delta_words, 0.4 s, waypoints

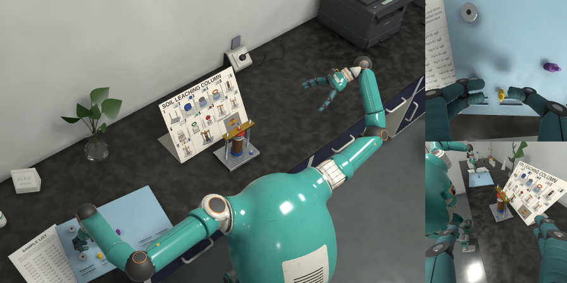R 458 1321 1393, -80 55 -25, -32 -4 95, 126, tips 0 -75 146, 12 74 147, -12 74 147. L -426 1586 828, -10 100 3, 90 7 43, 34, tips 0 26 130, 12 -25 130, -12 -25 130. Base. Camera 2467, 2 76 65, 100 -2 0

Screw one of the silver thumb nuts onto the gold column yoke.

R down 1 near 1 tipnear 1 L left 34 down 14 near 34 tipnear 2 ccw 5 tipright 5 open 1t500501500i500500501m500501501 B499500500
